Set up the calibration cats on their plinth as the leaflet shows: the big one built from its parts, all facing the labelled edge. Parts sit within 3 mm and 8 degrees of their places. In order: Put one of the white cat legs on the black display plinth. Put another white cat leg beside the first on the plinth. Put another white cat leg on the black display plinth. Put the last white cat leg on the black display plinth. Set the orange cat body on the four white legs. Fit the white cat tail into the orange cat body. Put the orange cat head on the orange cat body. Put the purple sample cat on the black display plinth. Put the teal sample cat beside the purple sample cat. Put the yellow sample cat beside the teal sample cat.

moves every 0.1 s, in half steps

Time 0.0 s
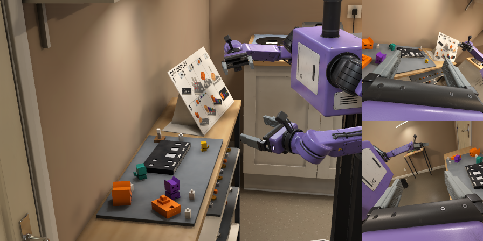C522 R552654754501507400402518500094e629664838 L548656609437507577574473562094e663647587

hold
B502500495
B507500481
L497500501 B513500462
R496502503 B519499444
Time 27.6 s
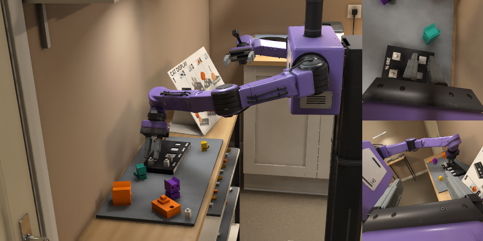C522 R552654778472507404406518529094e651664836 L465707671483581444404500529024e531645642

L523436498500498500500
L538438461
L550450417501498498504
L557462388501498498500
L559476371501496498503
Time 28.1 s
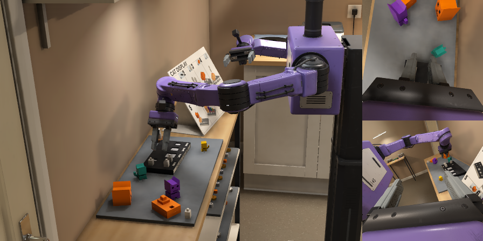C522 R552654778472507404406518529094e651664836 L474695658483581444404500528032e535636628

L559486366501496498500
L557494365501496498500
L555498365501496498500
L554504362
L552510361
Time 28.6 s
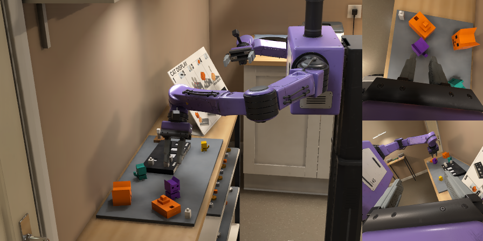C522 R552654778472507404406518529094e651664836 L485694632485582445404500526031e552634603

L550516362501496498503
L547522363
L544528370
L537536380500498500500
L526540404
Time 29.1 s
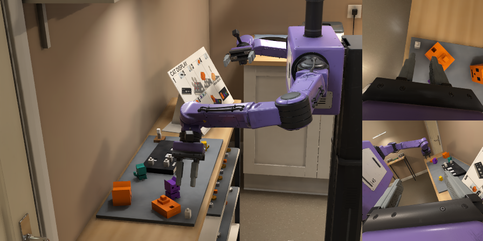C522 R553654778472507404406518529094e651664836 L495699603486583445403500525034e573635590

L514542429
L506534459
hold
L501506494
hold
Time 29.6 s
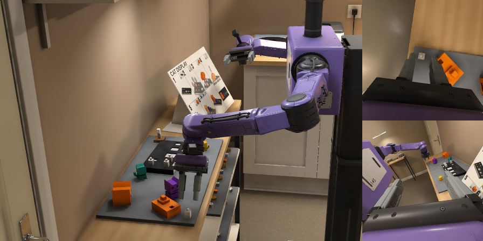C522 R552654778472507404406518529094e651664836 L497705593486583445403500524034e577636588

hold
hold
L496522489
L494542480500498500500
L495556473
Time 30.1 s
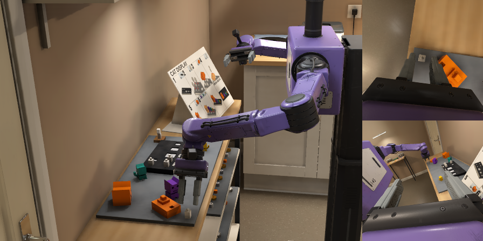C522 R553654778472507404406518529094e651664836 L497710591487582445403500524034e577636589

L493548477500500500491
L496530485
L499514493
hold
hold
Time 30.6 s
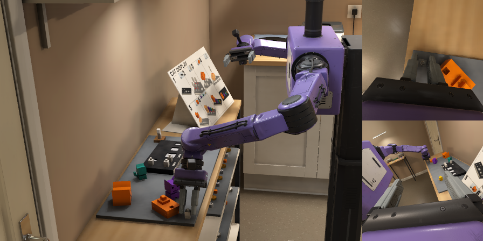C522 R552654778472507404406518529094e651664836 L496715588487582445403500524025e575637589

L500500500
L500500500500500500482
hold
L500500500
hold
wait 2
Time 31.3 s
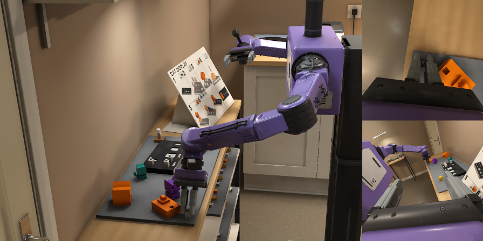C522 R552654778472507404406518529094e651664836 L496715588487582445403500524015e575637589

hold
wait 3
L499478502
L497454505500504500500
L488424530500516500500
L479410559500534500500
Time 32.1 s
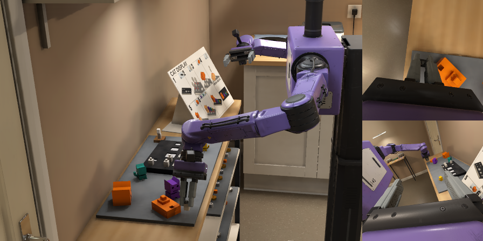C522 R552654778472507404406518529094e651664836 L495707591484583446404500529015e577636588

L465412594500552500500
L456426616500566500500
L449448635500572500500e478498509
L448462643500574500500e467502513
Re500508500 L447474650500574500500e456504519
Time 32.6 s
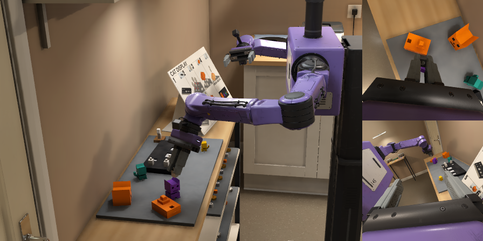C522 R553654778472507404406518529094e651664836 L486694614462582458426500567015e575635589

L450482653500574500500e450502525
L450492658502576501500e444502529
L450500658503576499500e443504531
L451510656503576499500
L453520655502574501500
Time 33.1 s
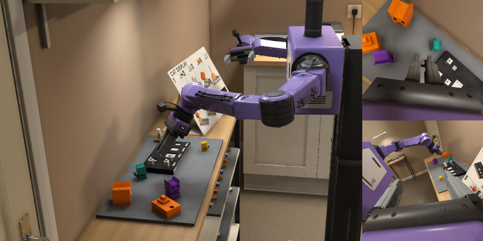C522 R553654778472507404406518529094e651664836 L474692651445583488479501598015e562636596

L456532650502574501500
L459542642502572501500
L467552617502562501500
L475558590502546501500
L486558553502528501500
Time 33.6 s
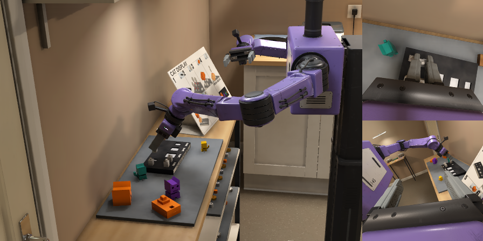C522 R552654778472507404406518529094e651664836 L467702678446583513525501597015e550639606

L493550528
L498538510
L499526502
L500516500
hold
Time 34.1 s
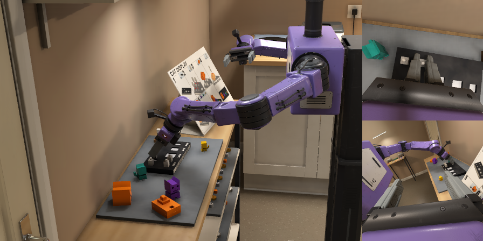C522 R552654778472507404406518529094e651664836 L466709680446583516528500596015e548642609

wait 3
L501502498
L499506497
L499510497
L501510498
L500512500e503510499
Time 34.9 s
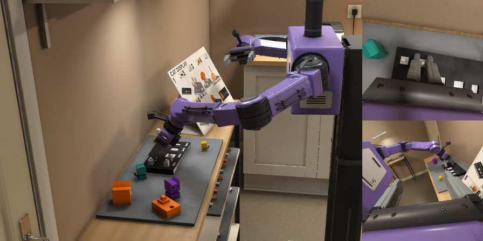C522 R552654778472507404406518529094e651664836 L466710680446583516528500596015e548643609

L500512500e502512501
hold
hold
hold
L500502500500500500510
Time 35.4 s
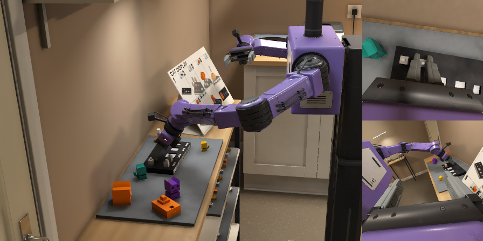C522 R553654778472507404406518529094e651664836 L466711680446582516528500596015e548644609

L500502500500500500509
L500502500
hold
L503496499
L510480498
L519460492
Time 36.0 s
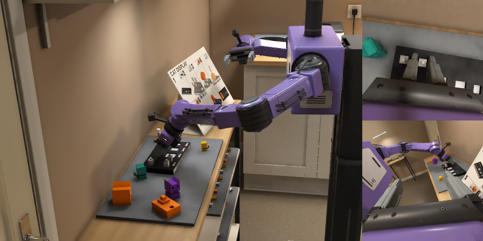C522 R552654778472507404406518529094e651664836 L466711680446582516528500596024e548644609

L532440475500496500500
L539430450499486497509
L542436411500468496500
L541448376499452493509
L538464350499440493500
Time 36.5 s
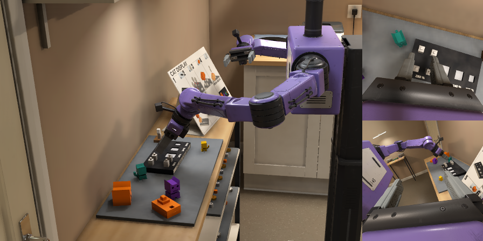C522 R553654778472507404406518529094e651664836 L474698667445583507513500599037e558638599

L534476339499438493540
L531486336499436493540
L529494335502438492528
L528500334502436492500
L524506337502436492500
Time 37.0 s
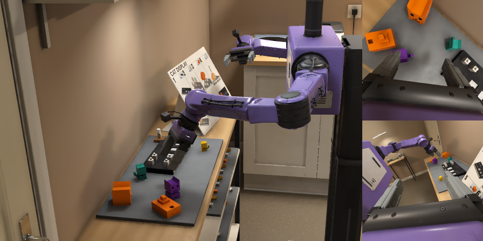C522 R552654778472507404406518529094e651664836 L481694632452586484467499594094e574635590

L520516346502440492500
L515524361503448495500
L505534396502464496500
L498538435
L494530471498494499500
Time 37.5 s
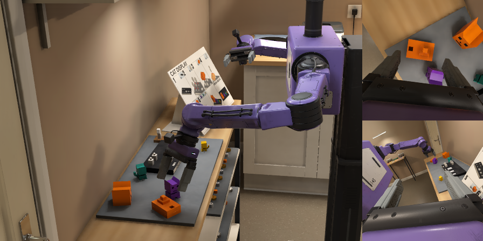C522 R552654778472507404406518529094e651664836 L484699606463588471438499578094e579635588

hold
hold
hold
hold
L494520495
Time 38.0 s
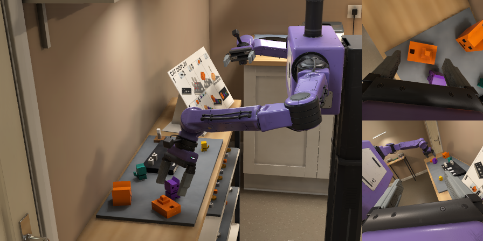C522 R553654778472507404406518529094e651664836 L483702603464588470437500578094e579635588

L487540490
L481560484
L479560483e477518511
L483554485
L487540490500500500493
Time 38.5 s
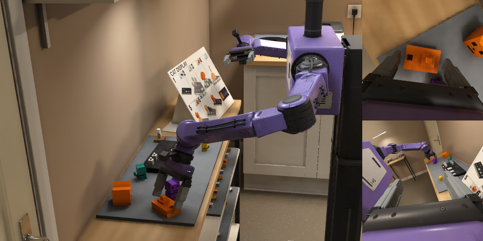C522 R552654778472507404406518529094e651664836 L480712601464588470437500578094e575638589

L492524494
hold
hold
L500500500
L500500500500500500479
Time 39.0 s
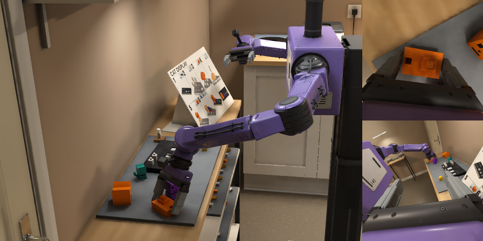C522 R552654778472507404406518529094e651664836 L479716600464588470437500578087e573638590

hold
hold
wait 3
L500478500
L500454500
L500418500
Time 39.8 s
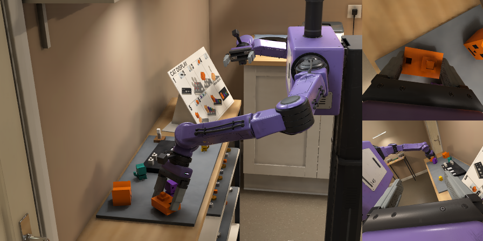C522 R552654778472507404406518529094e651664836 L479713600464588470437500578078e574638590

L501400503500502500500
L498406513500508500500
L497430525500516500500
L491456547500534500500
L488474563500552500500
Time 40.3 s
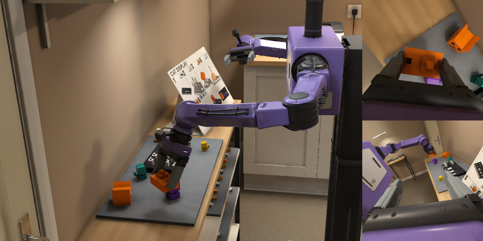C522 R552654778472507404406518529094e651664836 L478696604461588474444500583078e577635588

L488484572500568500500
L489488575502574501500
L489490575502576501500
L490494577502576501500
L492496578500576500500
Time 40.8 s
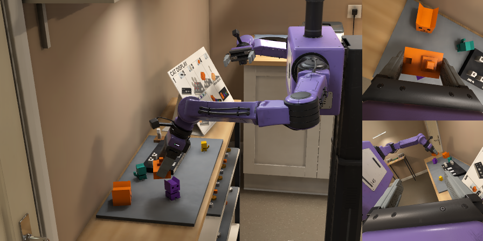C522 R553654778472507404406518529094e651664836 L476693621453588500501500600078e578635588

L494498579500576500500
L494498579500576500500
L494498579502576501500
L494498579502576501500
Re500498500 L496500580502576501500e460506519
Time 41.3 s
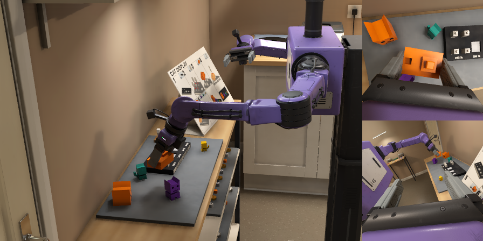C522 R552654778472507404406518529094e651664836 L474693639461588526555500583078e573634590

L496502578500576500500e454508523
L499504577500576500500
L500504575500576500500
L501506573500576500500
L499508572500576500500
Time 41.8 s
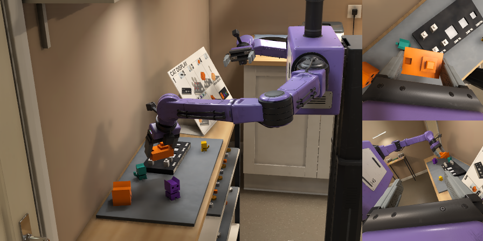C522 R552654778472507404406518529094e651664836 L474694654479588542589500545078e562636596

L500510571500576500500
L502510567500574500500
L501512564500572500500
L501514558500566500500
L499518553500556500500
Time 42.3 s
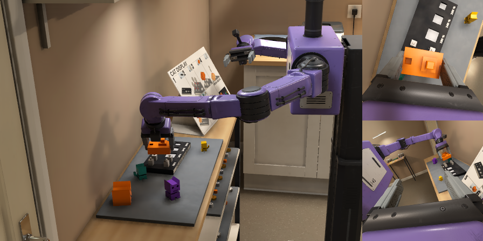C522 R552654778472507404406518529094e651664836 L474697669507588546599500486078e547636608

L501524540500538500500
L500528529500524500500
L500528513
L500524504
hold
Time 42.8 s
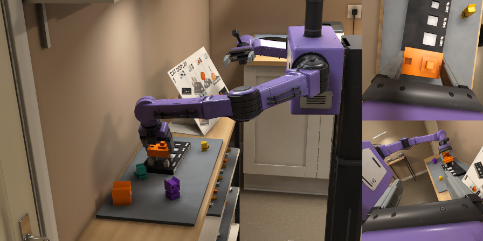C522 R552654778472507404406518529094e651664836 L474702674514588545596499472078e542638616

hold
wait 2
L500500500
L498504499
L498508499500502500500
L500508500
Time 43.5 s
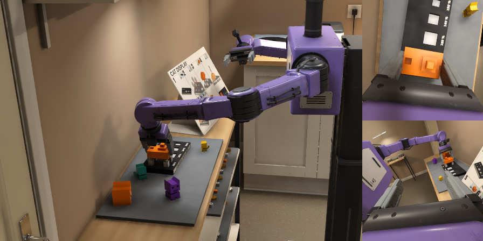C522 R552654778472507404406518529094e651664836 L474703674514588545596500472078e542639616

L500508500
L500508500
L500510500
L502512501
L500510500
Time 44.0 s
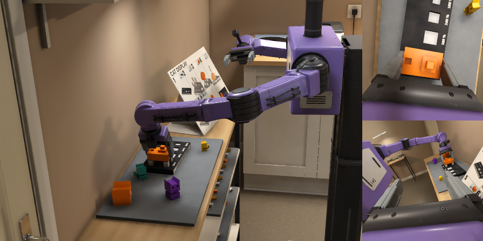C522 R552654778472507404406518529094e651664836 L474705674514588545596500471078e541639616

hold
hold
hold
L500502500500500500510
L500502500500500500508
hold
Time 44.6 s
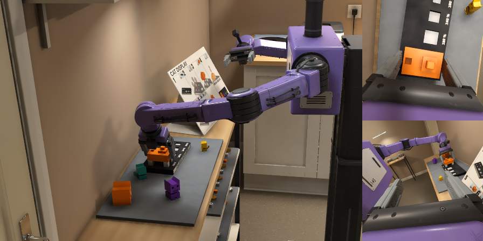C522 R552654778472507404406518529094e651664836 L474706674514588545596500471086e541640617

hold
L500488496
L499470488
L496450480
L494438475
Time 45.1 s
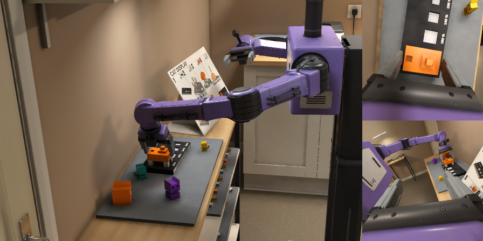C522 R552654778472507404406518529094e651664836 L473702673514588545596500471086e542638616

L494436484500496500500
L497446505501488498500
L501460536503472499500
L504472562504454500500
L506480580504440500477e519510478
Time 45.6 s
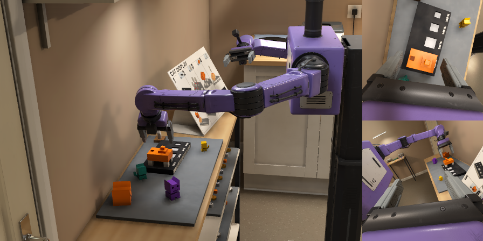C522 R552654778472507404406518529094e651664836 L473691675507588547599500485086e544634613

L508486590507430499500
L507490592506428501472
L507496594508426502500
L505498593507426503485
L504502595507426503500
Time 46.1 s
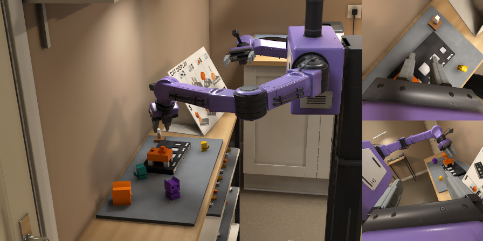C522 R552654778472507404406518529094e651664836 L474690695481586548592500538033e545636611

L504504595506426505500
L505508593506426505500e464502552
Re501506498 L502512589506426507500e458504566
Re501504498 L501516587504426506500e454506584
L496520582504428506497
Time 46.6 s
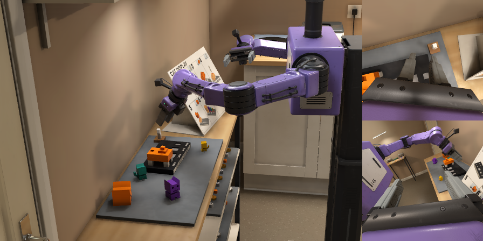C522 R552654778472507404406518529094e651665836 L475691715455583533559500581033e537636623

L495526575504432506500
L491532562502444505500
L487538547500460504500
L485534528498476504500
L490522511
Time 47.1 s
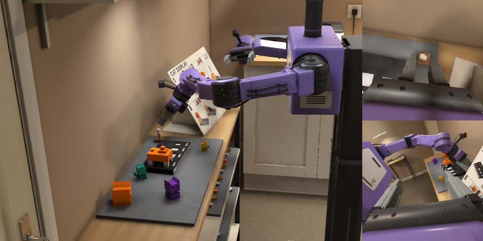C522 R552654778472507404406518529094e651664836 L473698728443581514524500597030e530638642

hold
L501502498
hold
hold
L488516501
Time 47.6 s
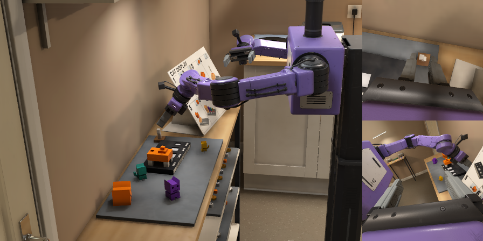C522 R552654778472507404406518529094e651664836 L472699729442580513522500597030e530639643

L479530503
L474540503
L479534503500500500492
L488522501
L495510502
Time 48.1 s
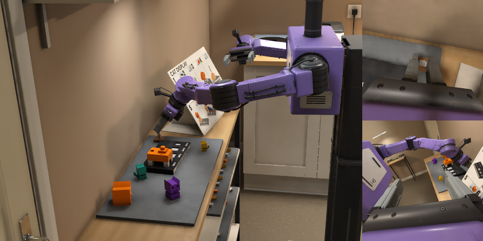C522 R552654778472507404406518529094e651664836 L468706729442581513522500598022e530642646

hold
hold
hold
L498500499500500500479
hold
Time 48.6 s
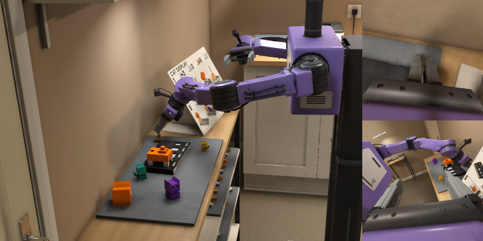C522 R552654778472507404406518529094e651664836 L468706729442581513522500597011e530643647

hold
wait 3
L500490500
L501478498
L501466498
L501460498500504500500
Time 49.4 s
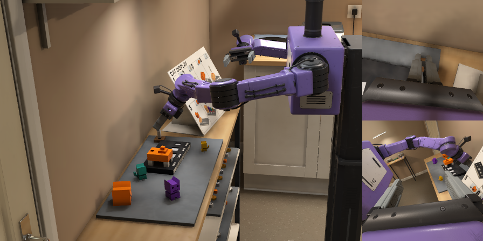C522 R552654778472507404406518529094e651664836 L468702729442581513522500597011e530641646

L499446488500516500500
L496434476500534500500
L495432460501552498500
L494440446501564498500
L493452435503570499500
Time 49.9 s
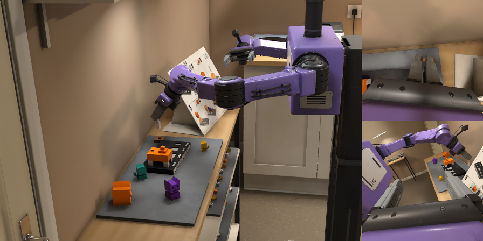C522 R552654778472507404406518529094e651664836 L467689722450581530552500586011e533636634

L494460429502574501500e537500413
L494468424500574500500e539506423
L494474420500574500500e532510442
L493482417501574498500
L494488413501574498500
